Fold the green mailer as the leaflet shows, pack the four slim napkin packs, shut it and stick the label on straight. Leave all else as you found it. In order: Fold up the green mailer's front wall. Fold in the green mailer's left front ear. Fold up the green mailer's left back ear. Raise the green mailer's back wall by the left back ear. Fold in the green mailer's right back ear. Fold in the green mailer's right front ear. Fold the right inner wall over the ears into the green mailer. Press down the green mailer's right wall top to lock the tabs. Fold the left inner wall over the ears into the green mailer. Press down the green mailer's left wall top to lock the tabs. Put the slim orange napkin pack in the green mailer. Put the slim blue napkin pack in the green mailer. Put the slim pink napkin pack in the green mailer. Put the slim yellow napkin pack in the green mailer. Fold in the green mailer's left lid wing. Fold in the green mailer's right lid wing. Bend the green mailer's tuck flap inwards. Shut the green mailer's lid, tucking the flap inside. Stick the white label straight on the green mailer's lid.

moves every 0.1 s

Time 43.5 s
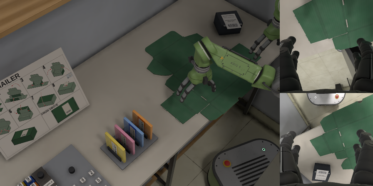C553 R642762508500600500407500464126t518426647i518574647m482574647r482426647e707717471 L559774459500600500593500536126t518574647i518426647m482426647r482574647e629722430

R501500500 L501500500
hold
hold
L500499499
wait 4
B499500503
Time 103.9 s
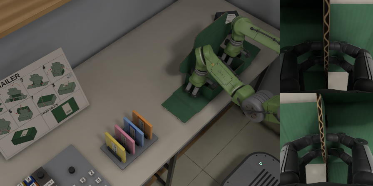C553 R612805527500600499427499431000t518491630i518505630m482507631r482493631e672738479 L566808484499600500427500432000t518506626i518490625m482493627r482508628e609744419

Lt500502502i500497503m500507498r500493498
L501500499t500504502i500495503m500504498r500496498
Lt500504502i500494502m500502498r500498498
Lt500501500i500498500m500501499r500499499
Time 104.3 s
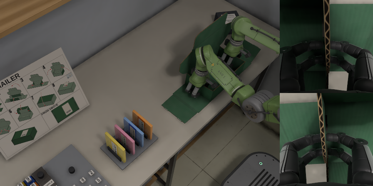C553 R612805527500600499427500431000t518491630i518505630m482507631r482493631e672738479 L566808484499600500427500432009t518510628i518486628m482493628r482508629e609744419

Lt500498499i500503499m500501500r500499500
Li500503498m500499500r500500501
Lt500500499i500501499r500501500
Lt500502500i500499500m500498500r500502500
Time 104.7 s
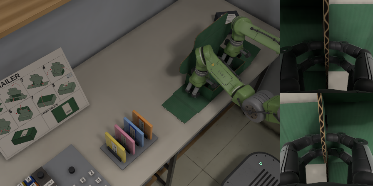C553 R612805527500600500427500431000t518491630i518505630m482507631r482493631e672738479 L566808484499600500427500432005t518509627i518488626m482491629r482509629e609744419

Lt500503500i500497500m500497500r500503500
Lt500506502i500494502m500492501r500508501
Lt500506502i500495503
Lt500505502i500497503m500494501
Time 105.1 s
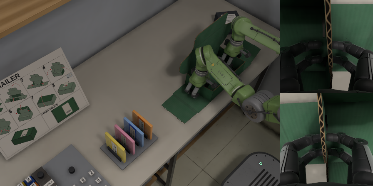C553 R612805527500600500427500431000t518491630i518505630m482507631r482493631e672738479 L567808484499600500427500432016t518515629i518483628m482484629r482516630e609744419

Lt500503501i500499502m500497501
Lt500502501
Li500500501
Lt500501501
hold
Lr500501500
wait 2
Rt501516487i499474476m499473478r499528478
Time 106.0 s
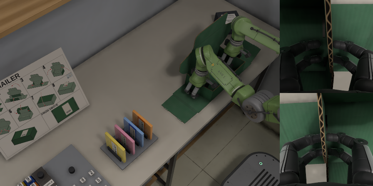C553 R612805527500600500427500431000t518491630i518505630m482507631r482493631e672738479 L567808484499600500427500432020t518518631i518482630m482482630r482518630e609744419

Rt501513490i499478481m499477483r499523483
Rt501509493i499483486m499482488r499518488
Rt500506496i499487490m499486492r499514492
Rt500505497i499489492m499489494r499512493
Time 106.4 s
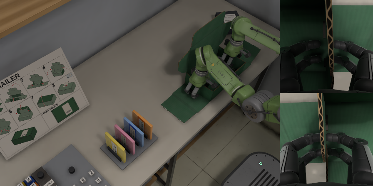C553 R612805527500600500427499431000t519491630i518505629m482507631r482493631e672738479 L566808484499600500427500432020t518518631i518482630m482482630r482518630e609744419

Rt500504498i499491494m499491495r499510495
Rt500503498i499493495m499492496r499509495
Ri499494495m499493496r499508496
Rt500503498i499494496m499493496r499507496
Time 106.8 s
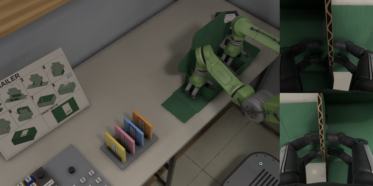C553 R612805527500600500427500432000t519490630i518505629m482507632r482493632e672738479 L566808484499600500427500432020t518518631i518482630m482482630r482518630e609744419

Rt500502499i499495497m499494497r499506497
R501499498i499495497m499494497r499506497
R502498498i499496497m499494497r499506497
Ri499496498m499495497r499506497
